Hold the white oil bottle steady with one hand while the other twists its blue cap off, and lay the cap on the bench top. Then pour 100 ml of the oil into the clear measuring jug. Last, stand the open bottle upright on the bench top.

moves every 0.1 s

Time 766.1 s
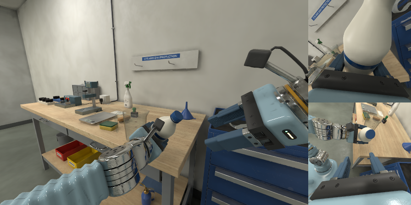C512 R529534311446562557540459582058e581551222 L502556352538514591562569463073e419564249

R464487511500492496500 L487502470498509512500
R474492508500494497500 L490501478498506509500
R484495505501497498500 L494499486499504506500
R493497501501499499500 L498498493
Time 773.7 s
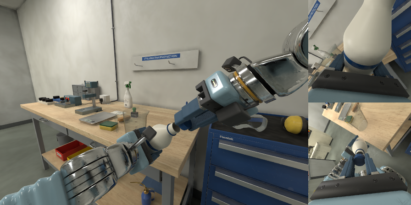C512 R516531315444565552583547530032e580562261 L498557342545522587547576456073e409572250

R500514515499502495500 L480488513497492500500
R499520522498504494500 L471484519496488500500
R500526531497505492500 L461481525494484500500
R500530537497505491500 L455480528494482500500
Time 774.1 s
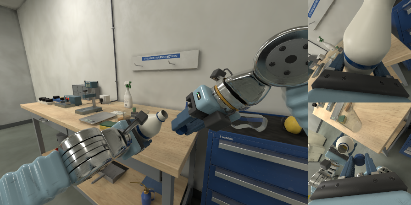C512 R516539325453571553588541525032e578564265 L487552350531528591554574459073e412569251

R499532539498506490500 L451481530494481500500
R500534539498506489500e484510520 L450483530494481501500
R500534537498506489500 L450485530494481502500
R500536535497506490500 L451486532494481502500
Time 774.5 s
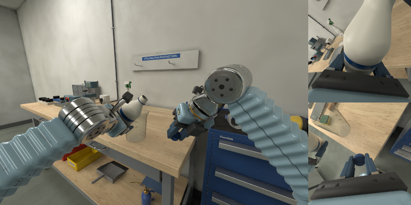C512 R516554341468579553595528516032e571568272 L466546363506537593563571467073e418563255

R500537531498506490500 L453487534494480502500
R501537527498505491500 L456488535495481503500
R501534520498504493500 L463489534496483504500
R501529514498503494500e499513512 L470490531496485504500
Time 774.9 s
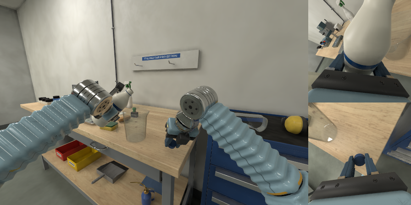C512 R516570353482584552598516508032e568572278 L449542377482544588567571478073e428556264

R501521507499502496500 L480491522497489503500
R501514502 L488493514499493502500
R501507499 L495495505500497501500
R500504498 L499497501
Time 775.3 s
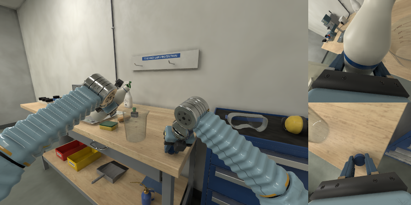C512 R516577355486585551599512506032e570575280 L443540384471547584567572483073e433553272

hold
hold
hold
R500498499500500500514
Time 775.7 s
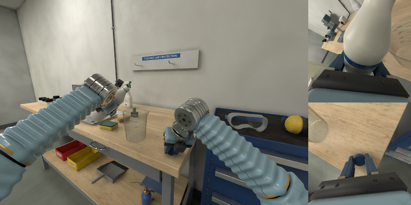C512 R516578355486585551599513506032e570575280 L443540384471547584567572483073e433553272

hold
hold
hold
hold
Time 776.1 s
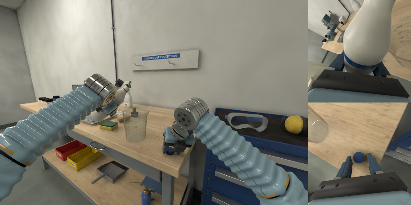C512 R516578355486585551599513506046e570575280 L443540384471547584567572483073e433553272

hold
R501496498
R501493497
R504488494501500500500
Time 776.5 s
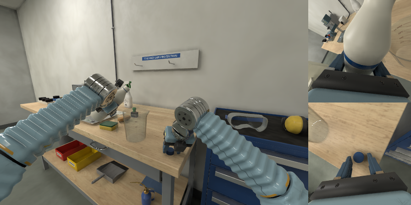C512 R516577355486585551599513506046e570575280 L443540384471547584567572483073e433553272

R508484490502501499500
R516482483503502498500
R525482476504502498500
R534484469506503497500e538492476 L500501498500500502500
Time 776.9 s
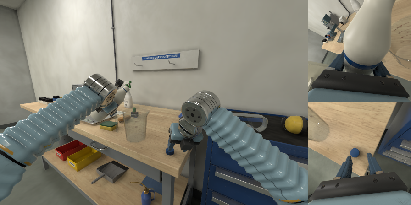C512 R522570349489583555599510505046e575571274 L443540384471547584567572483073e433553272

R540487464507503497500e545494470 L498508498499500504500
R543489462508504496500e546495464 L495512497498500508500
R544489461508504496500e543495459 L492512496496500512500
R545490461507504496500e540498457 L493510497494500516500
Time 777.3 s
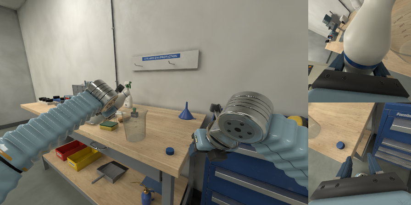C512 R539566334496576564600505501046e594569260 L441544384466545583560578481073e432554270

R545490460507504496500e537501457 L491498496494499518500
R542490462507504496500e532504461 L491492495495499518500
R537490466507503496500e527505464 L493490496496500517500
R529492474505502497500e519503468 L495492497496500514500
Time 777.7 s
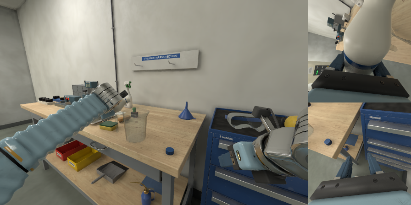C512 R556562319503569572600500496046e607570243 L437543383455541579539589476073e433553271

R520494482503502498500e511500474 L497494498497500510500
R511497490e505499484 L498496498498500506500
R505498495500501499500 L499497499
hold
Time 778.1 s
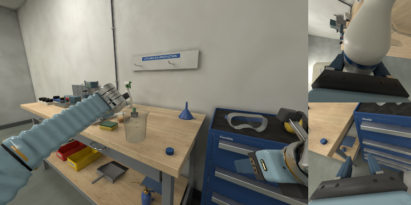C512 R561561315506567574600498494046e611570236 L436542383451539578530591472073e434553272

hold
hold
L499494498499500506500
L499491498497500512500
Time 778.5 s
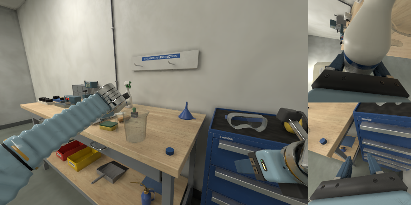C512 R561561315506567574600497494046e610570236 L436542383450538578527592472073e434553272

L499490498497500513500
L499490498497500511500
L499492498498500508500
L500494499499500505500
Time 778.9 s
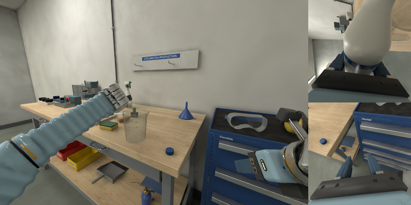C512 R561561315506567574600497494046e610570236 L435539383444533576512594468073e435553273

L500496499
L500497499500500501500
hold
hold
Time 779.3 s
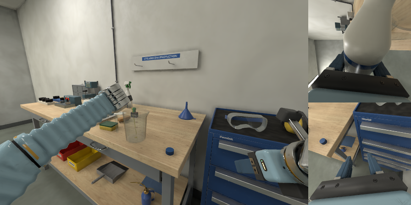C512 R561561315506567574600498494046e610570236 L435538383444532576510594467073e435553273

hold
L500493499499500503500
L500489499498500507500
L501489499498500507500
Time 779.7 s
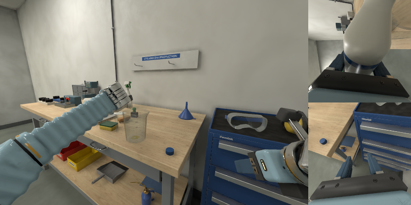C512 R561561315506567574600498494046e610570236 L435537383442531575505594466073e436552274

L501492498499500505500
hold
L500497499
hold
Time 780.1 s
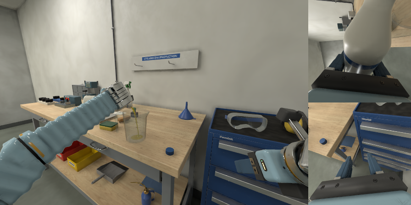C512 R561561315506567574600498494046e610570236 L436535383441529575501594465073e436552275

hold
hold
hold
hold
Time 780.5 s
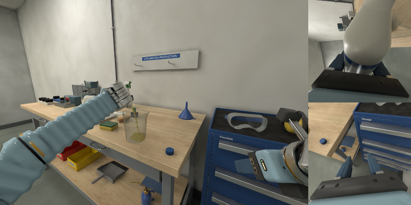C512 R561561315506567574600498494046e610570236 L436535383441529575501594465072e436552275

hold
hold
hold
hold
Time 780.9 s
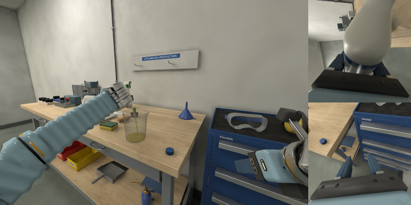C512 R561561315506567574600498494046e610570236 L436535383441529575501594465072e436552275

hold
hold
hold
L500497498500500501500
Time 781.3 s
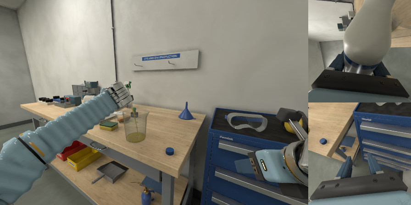C512 R561561315506567574600498494046e610570236 L436535383441529575501594465072e436552275

L500496498
L500497499500500501500
hold
L500498499
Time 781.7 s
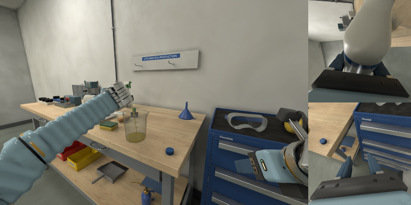C512 R561561315506567574600498494046e610570236 L436535383440528575500593464072e436552275

hold
hold
hold
L501497499
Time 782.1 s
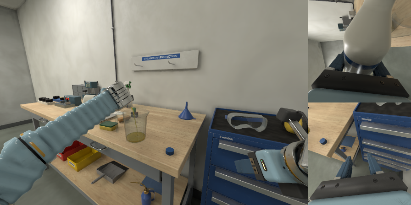C512 R561561315506567574600498494046e610570236 L436534383440528575500593464072e436552275

L501496499500500501500
hold
hold
hold
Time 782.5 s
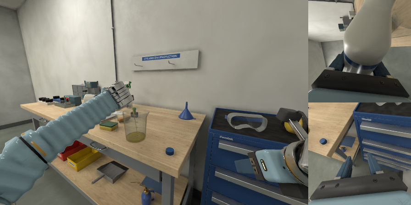C512 R561561315506567574600498494046e610570236 L436534383440528575499593464072e437552275

hold
hold
hold
hold
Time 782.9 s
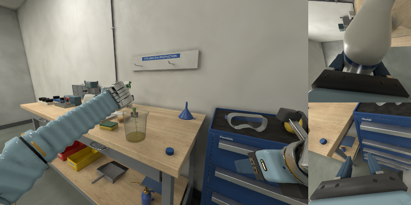C512 R561561315506567574600498494046e610570236 L436534383440528575499593464072e437552275

hold
hold
hold
hold
